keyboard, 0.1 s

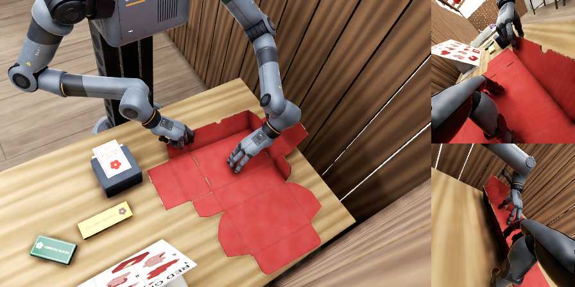R 19 1016 624, 18 98 -5, 96 -19 -19, 41, tips 17 7 117, 27 86 119, 6 44 75, -13 40 67. L 251 1039 605, -2 100 -2, 80 3 60, 96, tips 17 13 122, 29 -103 124, 6 -107 124, -18 -107 121. Base. Camera 1055, 12 84 52, 99 -14 0

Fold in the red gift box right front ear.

R> x1 L> f2
